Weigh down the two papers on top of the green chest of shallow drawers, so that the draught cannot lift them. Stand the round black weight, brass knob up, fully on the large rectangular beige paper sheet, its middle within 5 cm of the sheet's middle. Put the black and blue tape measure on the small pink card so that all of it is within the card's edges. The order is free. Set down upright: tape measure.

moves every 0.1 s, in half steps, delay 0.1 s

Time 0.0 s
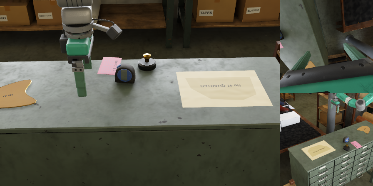C537 R460629426500600500501500400110e443584510

hold
R500504500
R500514500e500514500
R500530500e500530500
R500544500e500544500
R500554500e497550500
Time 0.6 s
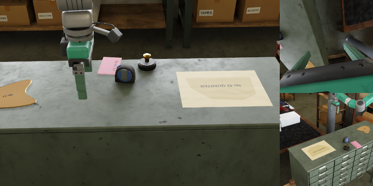C537 R460634426500600500501500400110e443589510

R500554500e497550500
R500548500e498546501
R500542500e501542502
R500540500e501542502
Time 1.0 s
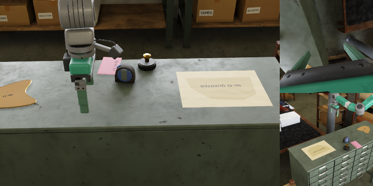C537 R460644426500600500501500400110e442599510

R500542500e500544500
R500546500e500546500
R500548500e500546500
R500544500e500544500
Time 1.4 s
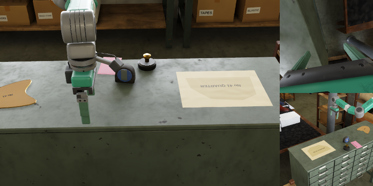C537 R460653426500600500501500400110e442608510

R500540500e500542500
R500530500e503538500
R500516500e503524500
hold
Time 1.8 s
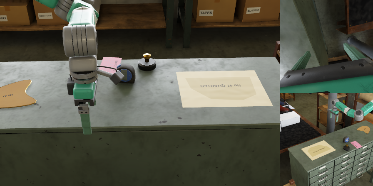C537 R460661426500600500501500400110e443616510

hold
R500502500
hold
hold
